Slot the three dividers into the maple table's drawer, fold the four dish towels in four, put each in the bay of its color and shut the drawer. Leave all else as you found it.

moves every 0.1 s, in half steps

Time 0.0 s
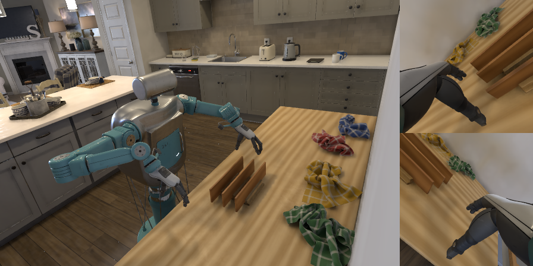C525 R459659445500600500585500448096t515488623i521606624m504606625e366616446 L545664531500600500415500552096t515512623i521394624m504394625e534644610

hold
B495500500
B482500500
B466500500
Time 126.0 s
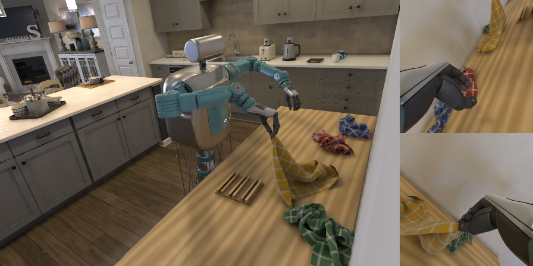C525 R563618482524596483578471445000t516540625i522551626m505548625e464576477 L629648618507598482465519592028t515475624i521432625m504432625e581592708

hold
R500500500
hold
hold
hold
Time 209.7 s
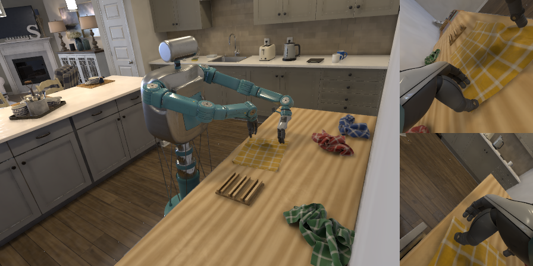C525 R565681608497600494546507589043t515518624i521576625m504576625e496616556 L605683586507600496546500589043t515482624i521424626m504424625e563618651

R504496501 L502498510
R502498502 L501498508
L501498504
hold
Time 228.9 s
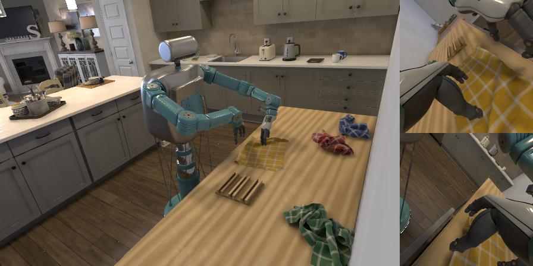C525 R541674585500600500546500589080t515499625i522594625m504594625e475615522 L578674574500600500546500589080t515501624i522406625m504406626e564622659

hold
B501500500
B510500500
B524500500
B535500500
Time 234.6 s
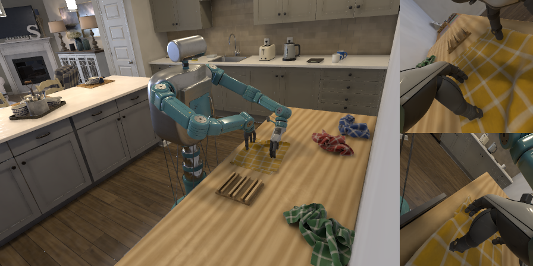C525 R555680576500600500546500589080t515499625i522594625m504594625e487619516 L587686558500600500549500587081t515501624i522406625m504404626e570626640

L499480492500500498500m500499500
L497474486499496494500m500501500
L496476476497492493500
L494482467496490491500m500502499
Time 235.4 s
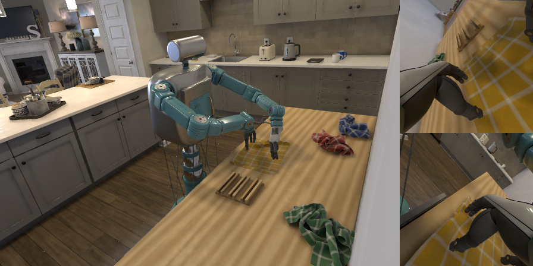C525 R555680576500600500546500589080t515499625i522594625m504594625e487619516 L584680544515599495536499593080t515501624i522406625m505406625e570625637

L488500449493486485500
L489500451491486485500
L490506457493486485500
L491512463493488487500
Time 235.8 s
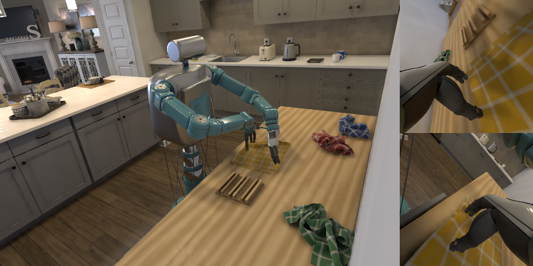C525 R555680576500600500546500589080t515499625i522594625m504594625e487619516 L582681534526596492526501597080t515501624i522406625m505406625e566625631

L494520471496492491500
L496524480497496494500
L498522490497498496500
L500518498
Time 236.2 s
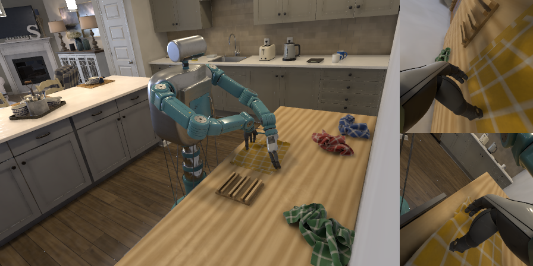C525 R555680576500600500546500589080t515499625i522594625m504594625e487619516 L582685531530595491523502597080t515501624i522406625m505406625e563627627

L500510502
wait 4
L500502500
hold
hold
hold
Li499501500
hold
Lt501500501
hold
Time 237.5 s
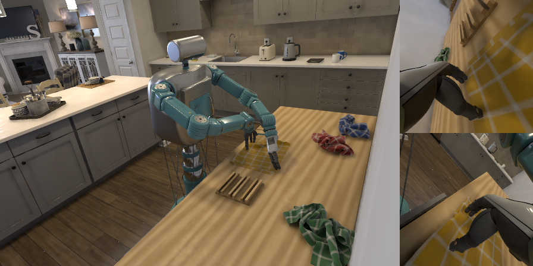C525 R555680576500600500546500589080t515499625i522594625m504594625e487619516 L582686531530595491523502597080t515501624i521406625m505406625e562628627

hold
Lt501500500
Li501500500
Lt501500500i500503500m500501500
Lt501495501i500506501m500503500
L500502498502498500500
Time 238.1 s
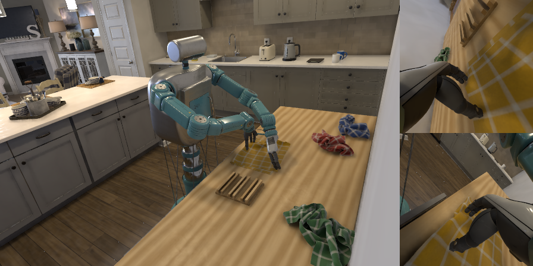C525 R555680576500600500546500589080t515499625i522594625m504594625e487619516 L582686531530595491523502597076t515499625i521409626m505408625e562627627

L500500498506498499500t500497500i500503500
L498498498510496498500t500500499i500501500
L500498500510496498500i501500500
L500498500510496498500t500504499i501495500m500497500
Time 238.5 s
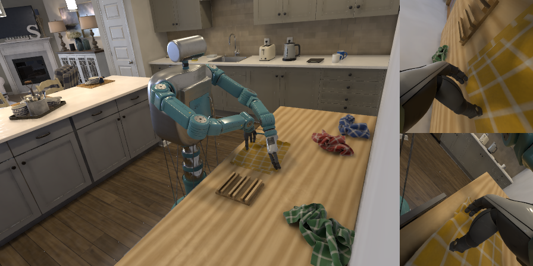C525 R555680576500600500546500589080t515499625i522594625m504594625e487619516 L582685531531595497520496598074t515498625i521409626m505409625e561626625

L498498498510496498500i501494500
L497498496510496498500
Li501496499
hold
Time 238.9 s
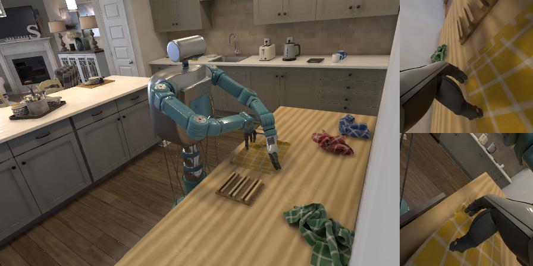C525 R555680576501600500547499588080t515499625i522594625m504594625e487619515 L582685531533594499520494598080t515500624i521405625m505406625e561625624

hold
R500504502 Li501499500
Li501500500
L495498497
L493500495
L490502492i501501501
L488502488
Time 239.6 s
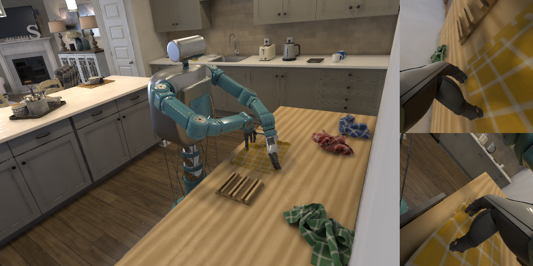C525 R555680576501600500547499588080t515499625i522594625m504594625e487619515 L581685530533595498521494598080t515501624i521405625m505406625e561625623

L485502487508494500500
L485502485
L483502483
L480502481
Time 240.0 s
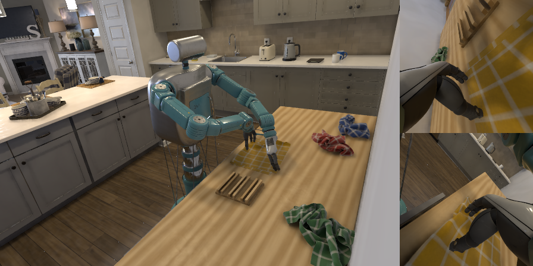C525 R555680576503600500548499588080t515499625i522594625m504594625e486619515 L580685528532595497522496597079t515501624i520407626m505406625e559625622

L481502483i502498499
L481502483
L485504485
L487504486
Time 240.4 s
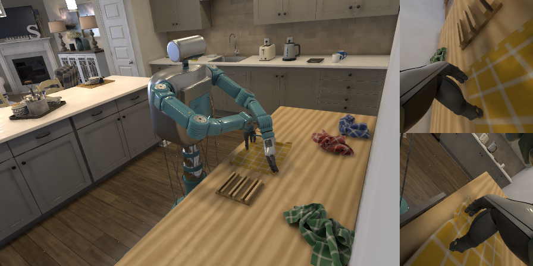C525 R555680576501600499547500588080t515499625i522594625m504594625e487619516 L577685525532595500520494598079t515501624i521407625m505406625e556624617

L488502490i502497500
L493502493
Li502497500
hold
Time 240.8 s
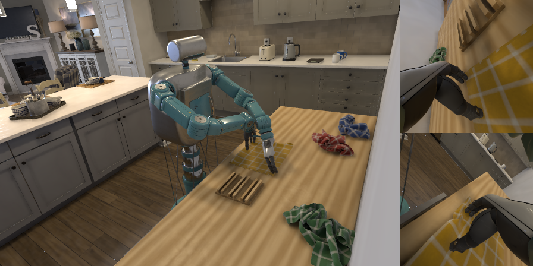C525 R555680576500600500546500589080t515499625i522594625m504594625e487619516 L575685524532595502518492598080t515501624i521405625m505406625e554623615

hold
L500494498
L500484500i501499500
L501476508502504502500e522482510
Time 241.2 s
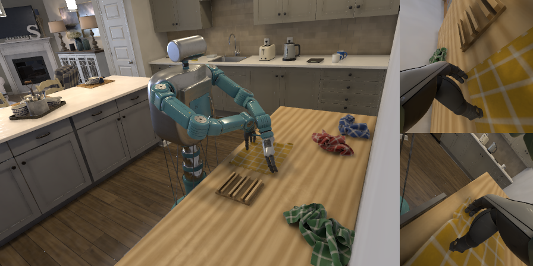C525 R555680576500600500546500589080t515499625i522594625m504594625e487619516 L575684524532595502518491598081t515501624i523404625m505406625e554622615

L502480512501506504500i499502500e525482514
L503486507501504504500e514490508
L501490504
hold
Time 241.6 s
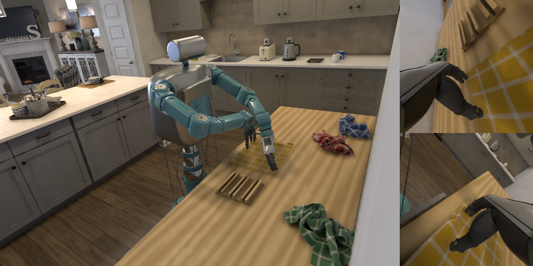C525 R555679576500600497546503589080t515499625i522594625m504594625e489617516 L576682525533594502519491598080t515501624i522406625m505406625e557621617

Li499500500
L501494504
L503494506
L506494511e512492508
L514496518e521488516
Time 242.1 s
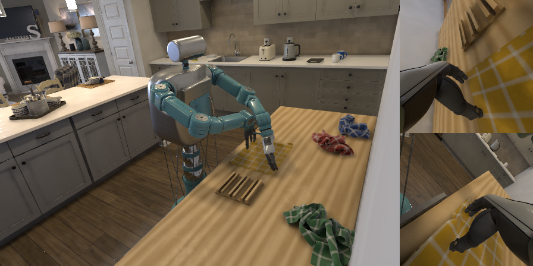C525 R555679576499600496546504589080t515499625i522594625m504594625e489617517 L576682525533594503518491598080t515501624i521406625m505406625e558620617

L519496527e527492523
L524498532
L527498534
L528502538
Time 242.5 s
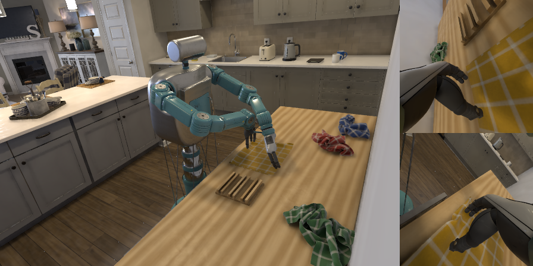C525 R556679577498600493545507589080t515499625i522594625m504594625e491616518 L580682529535593507513488598080t515501624i521406625m505406625e561619619

L525502536
L520502531
L513502526
hold
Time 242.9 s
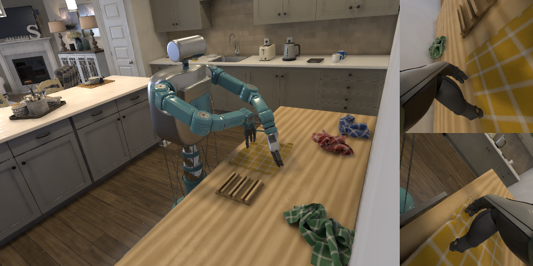C525 R556679577499600490545509589080t515499625i522594625m504594625e491615518 L584682534535593511511485598080t515501624i521406625m505406625e563619621

hold
hold
hold
R497508484 L498498513487520509500
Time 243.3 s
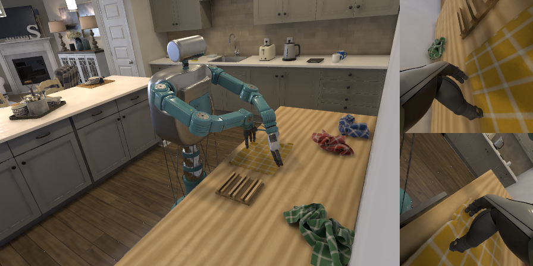C525 R555680577502600492545507589080t515499625i522594625m504594625e490616517 L584682534532594510514485598080t515501624i521406625m505406625e563619622

R495506487519506504500 L499498515488520510500
R491502498517506505500 L499498516488522510500
R489500504511506502500 L500496520494522513500
R487498507506506501500 L500494522499522516500
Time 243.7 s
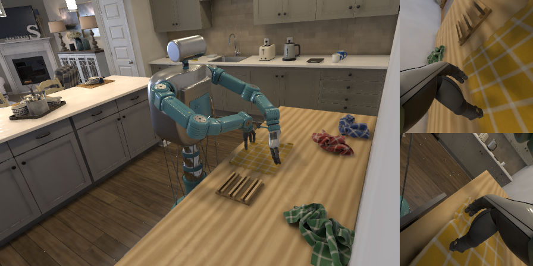C525 R554680576500600499549501587080t515499625i521594625m504594625e486618515 L584681538525597502528491595080t515501624i521406625m505406625e567620628

R487498505504506501500 L500494522501522516500
R486498503502508500500 L501494524501522516500
R487498505500508500500 L501494524501522518500
R489498504500508500500 L501494524501520518500
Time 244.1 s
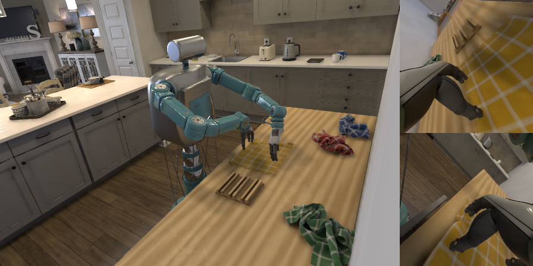C525 R551680577500600500554500584080t515499625i521594625m504594625e484618513 L584680543513599500544494589080t515501624i521406625m505406625e568620630

R488496502500506500500 L498494523503520516500
R488498502500506500500 L498494523503520516500
R489498504500506500500 L500494520503518516500
R491498504500506500500 L501496516502514512500
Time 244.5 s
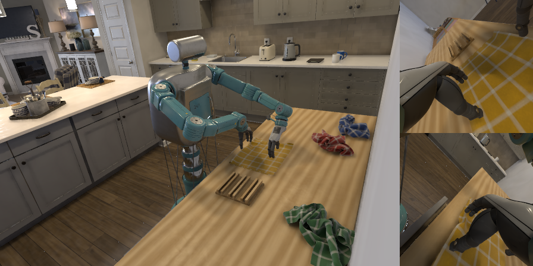C525 R548679578500600500558500582080t515499625i521594625m504594625e482618512 L583679548501600500557499582080t515501624i521406625m505406625e567619627

R494500501 L498498511501510508500
L499498504
hold
hold
